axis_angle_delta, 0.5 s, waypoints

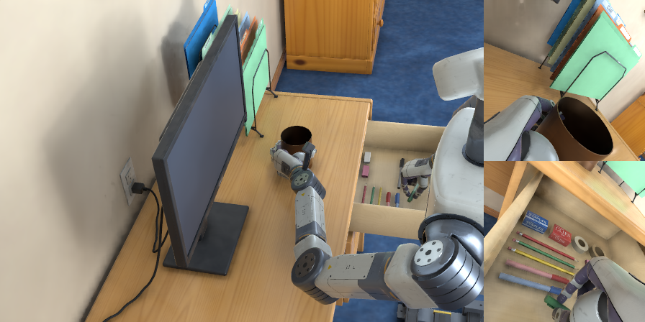R 225 -435 55, 3 0 -100, 99 -13 3, 0, tips 15 35 125, 16 56 126, 6 44 65, -10 42 58, -22 41 53. L 545 -344 225, -3 -95 -31, -100 3 0, 80, tips 16 0 124, 21 -95 125, 4 -95 125, -13 -95 122, -28 -93 108. Base. Camera 53 978 1429, 34 -67 -66, -92 -39 -8

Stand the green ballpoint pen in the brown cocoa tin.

right position: -0.2 0.1 17.0; rotation: 1.00 -0.07 0.06 20.1; thumb: 0.1 0.7 -0.2; index: 0.1 -0.7 -0.2; middle: 0.0 0.0 0.0; ring: 0.0 0.0 0.0; little: 0.1 -0.1 0.1
left position: 0.0 0.0 0.0; gripper: 6.6; thumb: 0.1 -4.5 -0.7; index: 0.0 2.5 0.1; middle: 0.1 1.4 0.0; ring: 0.0 0.8 0.1; little: 0.0 0.0 0.0
base: 0.0 0.0 0.0
